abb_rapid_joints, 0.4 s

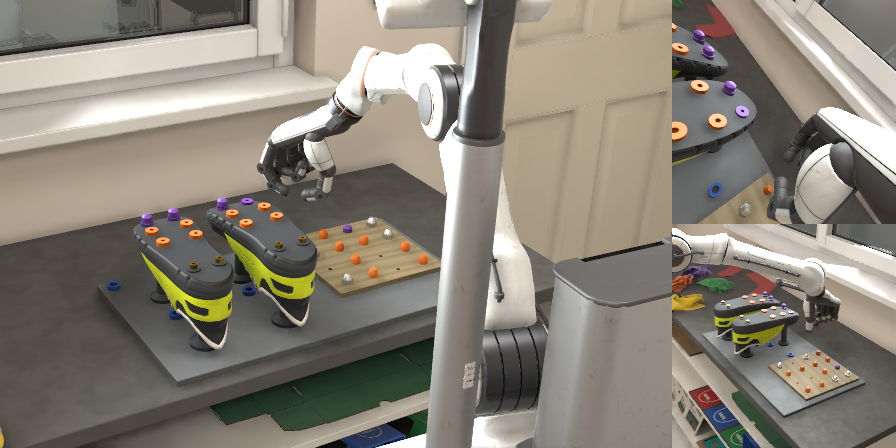R joints 12 33 75 20 59 -81, 773 -37 124, 0 1 -100, 82 57 1, 12, tips 24 43 154, 25 91 157, 9 62 105, -14 57 93, -31 55 85. Torso joints 395. Base. Camera -916 758 981, 80 -42 -44, -45 -89 4
MoveAbsJ [12.3,33.2,75.4,20.3,58.5,-81.0], vmax, fine, tool0;
g_MoveTo 12.5;
Set_thumb [24.0,42.7,154.2];
Set_index [24.6,90.8,156.7];
Set_middle [9.2,62.1,104.9];
Set_ring [-13.9,57.3,93.3];
Set_little [-30.5,55.0,84.9];
Set_torso [394.7];
Set_base [0.0,0.0,0.0];

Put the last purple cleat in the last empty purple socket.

MoveAbsJ [19.2,43.1,66.1,21.1,62.3,-89.2], vmax, fine, tool0;
g_MoveTo 11.8;
Set_thumb [24.0,42.8,154.2];
Set_index [24.6,90.0,156.6];
Set_middle [9.2,62.3,105.2];
Set_ring [-13.9,57.4,92.9];
Set_little [-30.2,55.0,84.9];
